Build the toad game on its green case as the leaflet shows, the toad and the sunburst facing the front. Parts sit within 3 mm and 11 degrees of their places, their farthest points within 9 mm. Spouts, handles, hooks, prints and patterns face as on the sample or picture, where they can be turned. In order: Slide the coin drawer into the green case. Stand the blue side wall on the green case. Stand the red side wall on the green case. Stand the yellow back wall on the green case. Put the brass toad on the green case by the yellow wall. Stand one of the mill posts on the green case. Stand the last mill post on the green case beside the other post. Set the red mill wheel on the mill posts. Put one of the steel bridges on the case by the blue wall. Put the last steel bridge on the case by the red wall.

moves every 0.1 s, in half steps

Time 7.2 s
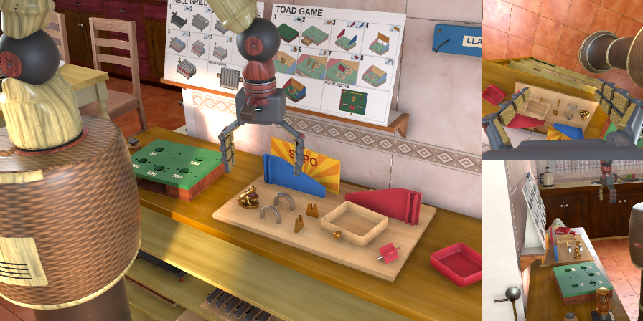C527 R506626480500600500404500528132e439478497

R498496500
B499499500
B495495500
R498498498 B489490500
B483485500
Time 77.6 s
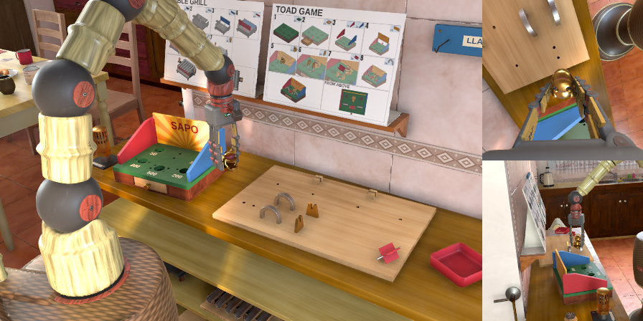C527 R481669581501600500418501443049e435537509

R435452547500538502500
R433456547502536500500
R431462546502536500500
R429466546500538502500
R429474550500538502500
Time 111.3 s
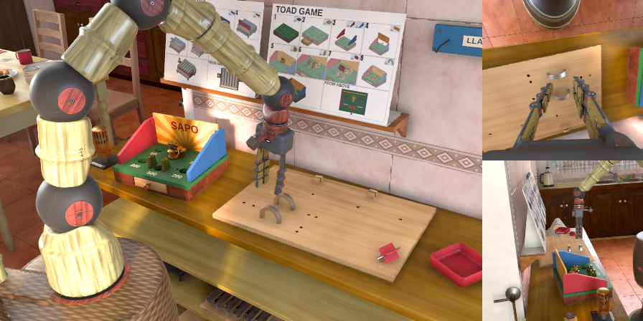C527 R514672545491599515429483569045e450538491

R590504435504512504500
R590504433504510504500
R588506432504510502500
R588504432504512504500
R588504434504512504500
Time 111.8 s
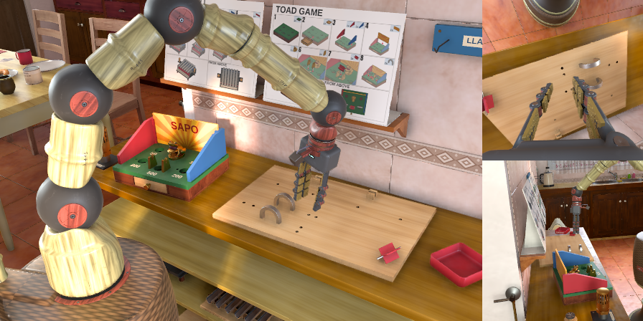C527 R539674527488597520438477575045e466544485

R588506434504512504500
R588506432504512504500
R588506432504510504500
R588506434504510504500
R588510434504512504500
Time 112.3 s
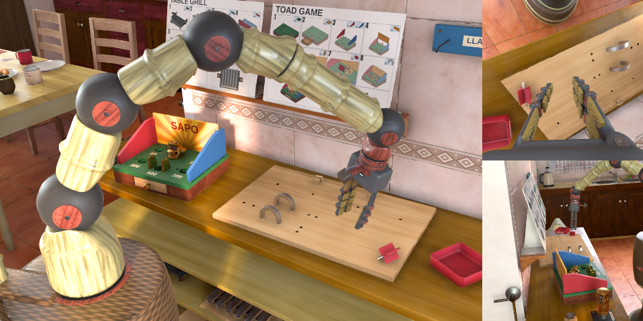C527 R563676509484595526447470579045e483555477

R588510434504510504500
R579512440504506502500
R571514448502504500500
R552516459
R535518474
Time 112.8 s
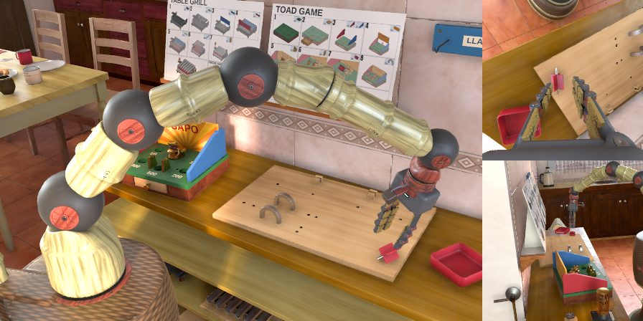C527 R582681496483594528452467581045e498570469

R515516489
R500514500
R496506504
hold
hold
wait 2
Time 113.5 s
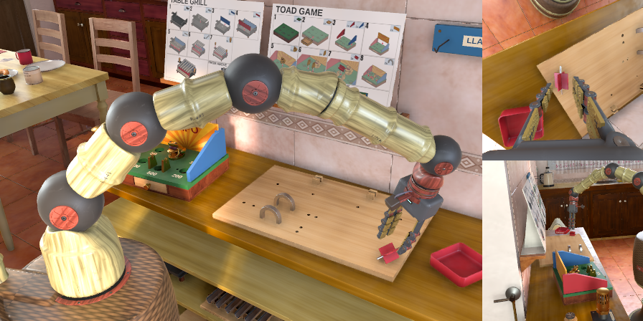C527 R584684495484595528451467581045e500573468

hold
R494496500
hold
R494496500
hold
hold
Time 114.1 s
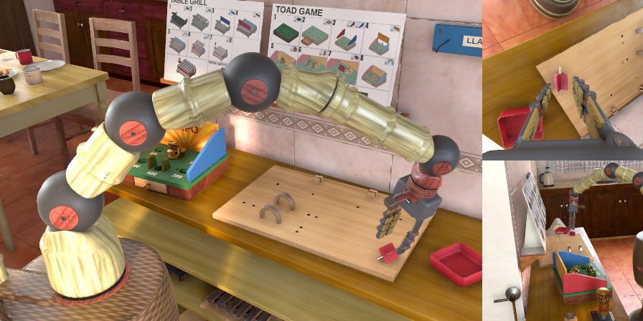C527 R583684495484595528451467581045e500573469

R496508502
R494522506
R492530508
R492528508
R492520506
